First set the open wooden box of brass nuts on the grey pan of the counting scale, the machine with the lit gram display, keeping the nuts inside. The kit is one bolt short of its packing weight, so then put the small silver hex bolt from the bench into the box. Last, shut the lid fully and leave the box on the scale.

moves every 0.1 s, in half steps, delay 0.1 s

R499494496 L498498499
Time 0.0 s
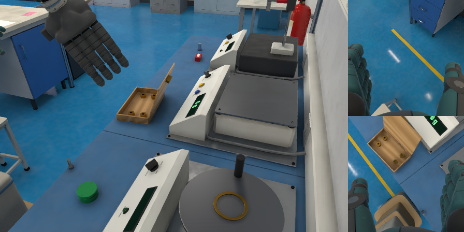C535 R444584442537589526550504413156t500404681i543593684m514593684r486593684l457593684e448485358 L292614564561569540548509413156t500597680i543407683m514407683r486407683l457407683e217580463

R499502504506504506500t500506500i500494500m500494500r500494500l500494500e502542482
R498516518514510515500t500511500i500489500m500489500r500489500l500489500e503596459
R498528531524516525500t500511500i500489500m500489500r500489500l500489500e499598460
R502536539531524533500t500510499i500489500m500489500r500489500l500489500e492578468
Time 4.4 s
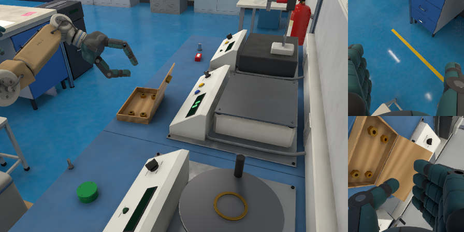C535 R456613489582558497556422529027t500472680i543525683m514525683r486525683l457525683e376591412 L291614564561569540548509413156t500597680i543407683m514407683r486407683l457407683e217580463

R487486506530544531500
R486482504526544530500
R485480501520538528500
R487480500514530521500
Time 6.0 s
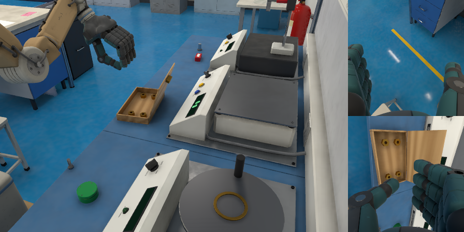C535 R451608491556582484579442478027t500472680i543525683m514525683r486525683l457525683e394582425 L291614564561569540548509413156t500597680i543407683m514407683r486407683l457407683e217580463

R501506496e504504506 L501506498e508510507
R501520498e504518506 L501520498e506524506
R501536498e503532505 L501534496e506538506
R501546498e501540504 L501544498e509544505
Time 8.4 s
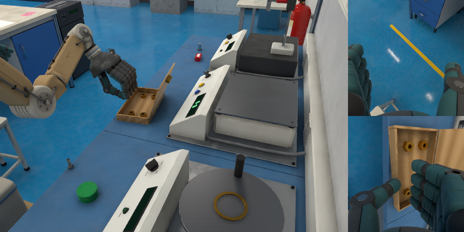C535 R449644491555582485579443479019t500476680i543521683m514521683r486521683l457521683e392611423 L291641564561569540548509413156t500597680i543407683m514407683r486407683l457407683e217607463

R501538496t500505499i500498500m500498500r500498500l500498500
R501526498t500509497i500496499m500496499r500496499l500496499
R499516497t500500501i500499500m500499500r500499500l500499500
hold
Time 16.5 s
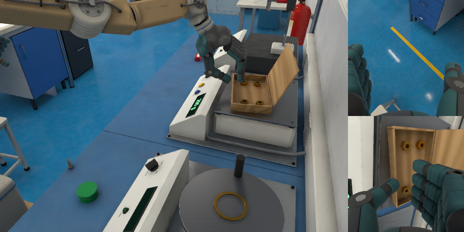C535 R550610463554584489582445483025t500473680i543523683m514523683r486523683l457523683e445547424 L292627564561569540548509413156t500597680i543407683m514407683r486407683l457407683e216595464

R491454495e496450513 L498460499e510462508
R491454495e497448516 L496458499e509460505
R492452493e497448516 L496456499e509460505
R491452495e497448516 L496456499e508460507
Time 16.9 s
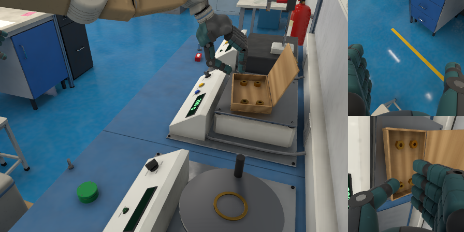C535 R550602463554584489582445483024t500473680i543523683m514523683r486523683l457523683e445538424 L292619564561569540548509413156t500597680i543407683m514407683r486407683l457407683e216587464

R491454495e497448516 L498458499e510462508
R491458495e496448518 L498460499e511462506
R491466495e495446522 L497468497e514464502
R491476495e495460522 L497482497e511478504
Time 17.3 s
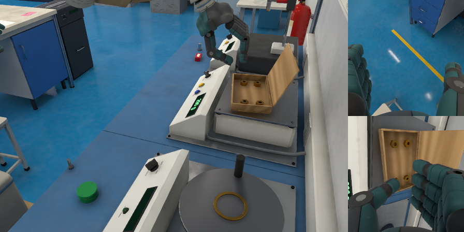C535 R551593463554584489582445483024t500473680i543523683m514523683r486523683l457523683e445528425 L292610564561569540548509413156t500597680i543407683m514407683r486407683l457407683e216578464

Re497480516
hold
hold
R489492494
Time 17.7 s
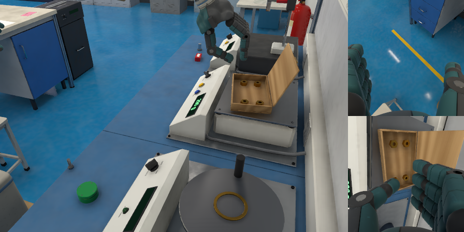C535 R551592463554584489582445483024t500473680i543523683m514523683r486523683l457523683e445524426 L292609564561569540548509413156t500597680i543407683m514407683r486407683l457407683e217575463

hold
R482496490497500501500
R467502485495504503500
R446514478490510505500
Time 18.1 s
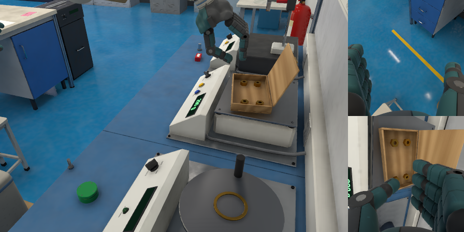C535 R549592463553584488582446483024t500473680i543523683m514523683r486523683l457523683e445526425 L292609564561569540548509413156t500597680i543407683m514407683r486407683l457407683e217575463

R428526470485514506500
R413532465481516506500
R406534461479518506500
R404534460480518502500
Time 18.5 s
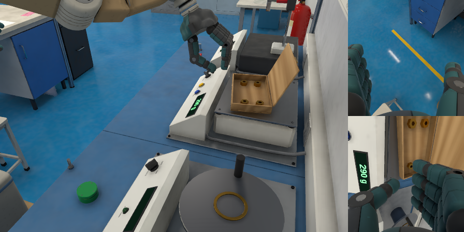C535 R533599456548584473582447481024t500473680i543523683m514523683r486523683l457523683e443539416 L292609564561569540548509413156t500597680i543407683m514407683r486407683l457407683e217575463

R402532459481514500500
R400532459482512498500
R402532459484508497500
R402532459487504496500
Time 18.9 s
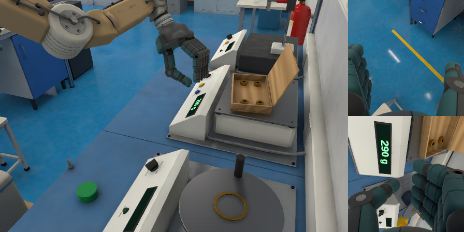C535 R512606448546578458580443481024t500473680i543523683m514523683r486523683l457523683e436553407 L292609564561569540548509413156t500597680i543407683m514407683r486407683l457407683e217575463

R400532459492502493500
R400532459494500494500
R402532459496498494500
R402532459499496496500
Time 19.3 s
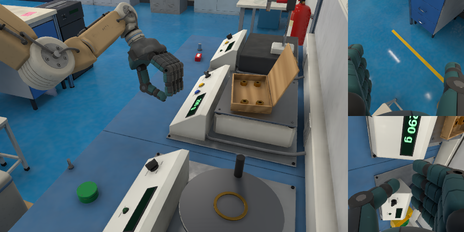C535 R491614439551573455576437485024t500473680i543523683m514523683r486523683l457523683e425568395 L292609564561569540548509413156t500597680i543407683m514407683r486407683l457407683e217575463

R402532459503496499500
R400530457504496501500 L498496499
R403530456506496502500
R403528456508496502500
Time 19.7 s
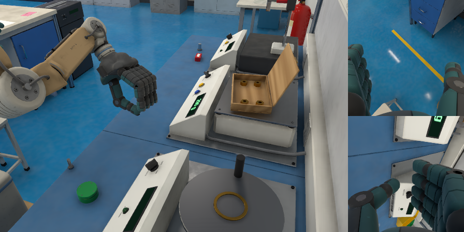C535 R470621430554574459576436486024t500473680i543523683m514523683r486523683l457523683e410578381 L292609564561569540548509413156t500597680i543407683m514407683r486407683l457407683e217575463

R403528456507498504500
R406528454506500508500
R406526454507500511500
R406526454508502513500
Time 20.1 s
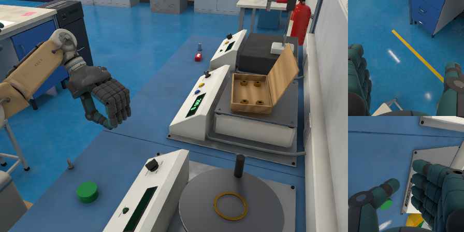C535 R449627421552578465579440484024t500473680i543523683m514523683r486523683l457523683e390585368 L292609564561569540548509413156t500597680i543407683m514407683r486407683l457407683e217575463

R407526455508504513500
R407526457508506515500
R407524457507508517500
R414520459505510516500
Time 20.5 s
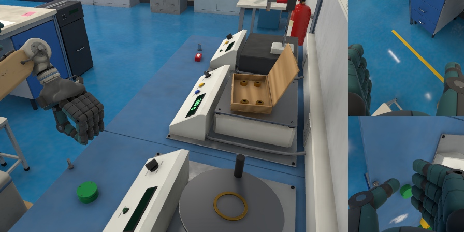C535 R427633411542585469584450478024t500473680i543523683m514523683r486523683l457523683e368585358 L291609564561569540548509413156t500597680i543407683m514407683r486407683l457407683e217575463

R427516466504510514500
R445512474504508512500
R468506483
R486502491501502504500
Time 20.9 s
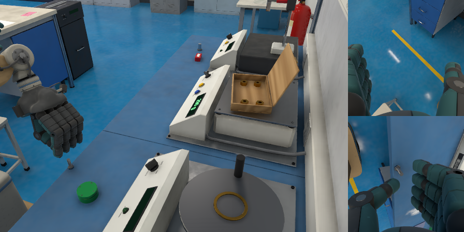C535 R413637405533589469586459471024t500473680i543523683m514523683r486523683l457523683e351583354 L291609564561569540548509413156t500597680i543407683m514407683r486407683l457407683e218575464

R495500496
hold
hold
hold
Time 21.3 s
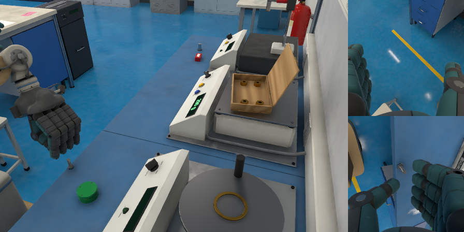C535 R411637405531590469587460471024t500473680i543523683m514523683r486523683l457523683e349582353 L292609565561569540548509413156t500597680i543407683m514407683r486407683l457407683e218575464

R509506499496500499500
R518516502492500499500
R523528506490498499500
R523538506490498497500
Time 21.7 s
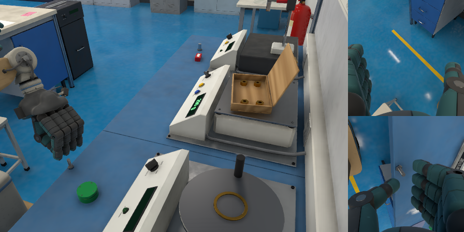C535 R414640405532588465586458473024t500473680i543523683m514523683r486523683l457523683e352583355 L291609564561569540548509413156t500597680i543407683m514407683r486407683l457407683e218575464

R514540502494500498500
R504534499
R499526497
R499516497
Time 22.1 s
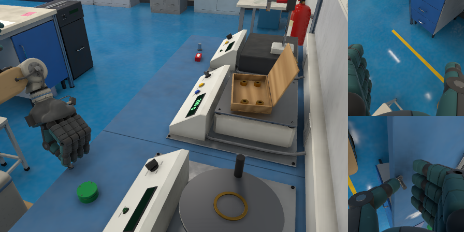C535 R416648406533586462586456475024t500473680i543523683m514523683r486523683l457523683e356585358 L292609564561569540548509413156t500597680i543407683m514407683r486407683l457407683e218575464

R501508498
hold
R501498498
hold
hold
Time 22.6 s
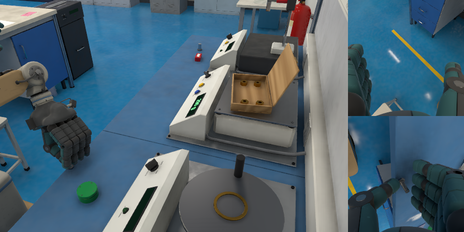C535 R416650406533587462586456474024t500473680i543523683m514523683r486523683l457523683e356585358 L291609564561569540548509413156t500597680i543407683m514407683r486407683l457407683e217575464

hold
R501496498t500505500i500496500m500496500r500496500l500496500
R502496501
R501496503i500496500m500496500r500496500l500496500
Rt500505500i500496500m500496500r500496500l500496500
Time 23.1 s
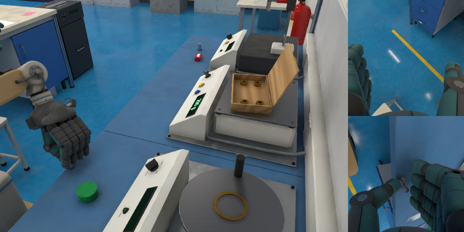C535 R416650406533587462586456474018t500477680i543520683m514520683r486520683l457520683e356585358 L291609564561569540548509413156t500597680i543407683m514407683r486407683l457407683e218575464

R500496500t500505500i500496500m500496500r500496500l500496500
Ri500496500m500496500r500496500l500496500
Rt500505500i500496500m500496500r500496500l500496500
Rt500505500i500496500m500496500r500496500l500496500
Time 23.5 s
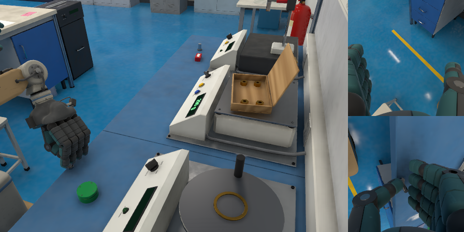C535 R416650407533587462586456474009t500481680i543516683m514516683r486516683l457516683e356585359 L291609564561569540548509413156t500597680i543407683m514407683r486407683l457407683e218575464

Ri500496500m500496500r500496500l500496500
Rt500505500i500496500m500496500r500496500l500496500
Rt500499500i500495500m500495500r500501500l500495500
Rt500501500i500501500m500501500r500501500l500501500
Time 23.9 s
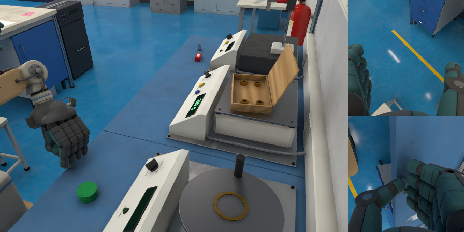C535 R416650407533587462586456474001t500485680i543511683m514511683r486511683l457511683e356585359 L291609564561569540548509413156t500597680i543407683m514407683r486407683l457407683e218575464

Rt500503499i500499500m500499500r500499500l500499500
hold
hold
hold
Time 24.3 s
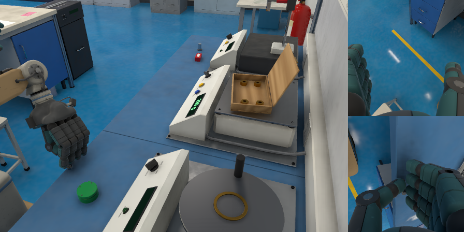C535 R416650407533587462586456474000t500486680i543510683m514510683r486510683l457510683e356585359 L291609564561569540548509413156t500597680i543407683m514407683r486407683l457407683e218575464

hold
Rt500502500
R501490496
R501478496
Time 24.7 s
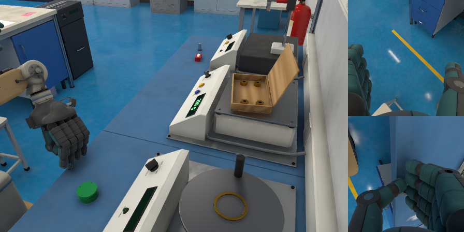C535 R416649407533587462586456474000t500488680i543510683m514510683r486510683l457510683e356585359 L291609564561569540548509413156t500597680i543407683m514407683r486407683l457407683e218575464

R501470498i500499500m500499500r500499500l500499500
R501468498
R501474498t500501500
R501484496t500502500i500499500m500499500r500499500l500499500
